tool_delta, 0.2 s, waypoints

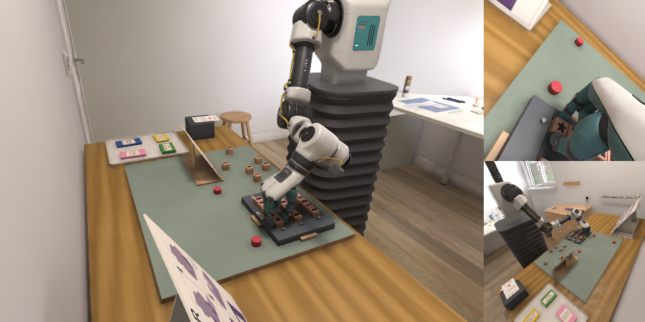R 98 483 655, 0 100 1, -92 0 -39, 12, tips 15 27 124, 15 63 126, 7 45 62, -10 43 56, -22 42 51. Base. Camera 534, 1 44 90, 100 -2 0

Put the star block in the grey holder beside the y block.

R500500494500500500506t500495500i500505500m500500500r500500500l501499501 B500500500
